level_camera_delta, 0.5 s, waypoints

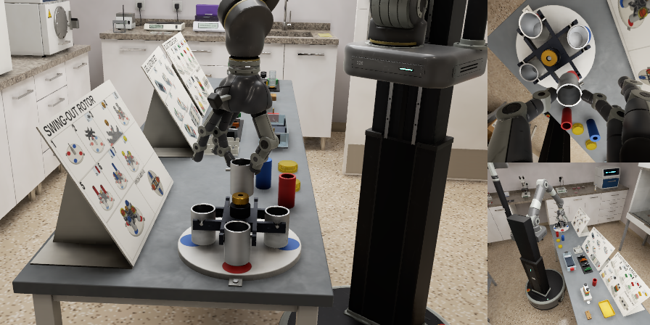R 5 358 1020, 0 100 0, -78 0 62, 40, tips 0 -32 175, 30 95 176, 0 31 177, -30 95 176. Base. Camera 519, 1 34 94, 100 -2 0

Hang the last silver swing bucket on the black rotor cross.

R500514501500500500485t500531488i500500500m500452477r500500500 B500500500
